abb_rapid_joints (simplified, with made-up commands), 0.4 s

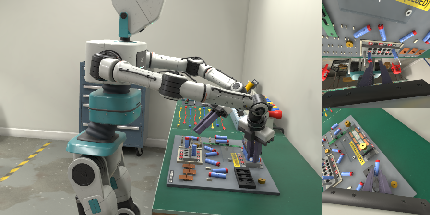R joints 83 27 -95 43 120 -71 -40, 634 -174 88, 5 48 -88, 76 -58 -28, 17. L joints 86 18 -103 63 136 -93 63, 403 46 119, -64 -31 -70, 41 -91 3, 24. Torso joints 378. Base. Camera 495 -1704 554, -14 97 -19, 99 16 5
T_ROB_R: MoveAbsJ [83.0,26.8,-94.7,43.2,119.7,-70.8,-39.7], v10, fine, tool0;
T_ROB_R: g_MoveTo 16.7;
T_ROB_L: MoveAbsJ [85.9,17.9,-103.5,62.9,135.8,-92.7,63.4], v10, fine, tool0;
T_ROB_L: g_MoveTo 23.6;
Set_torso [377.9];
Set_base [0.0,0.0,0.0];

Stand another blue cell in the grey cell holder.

T_ROB_R: MoveAbsJ [88.1,27.9,-98.0,53.9,119.9,-74.9,-13.4], v200, fine, tool0;
T_ROB_R: g_MoveTo 0.0;
T_ROB_L: MoveAbsJ [89.5,28.5,-106.3,72.8,126.8,-95.9,52.2], v300, fine, tool0;
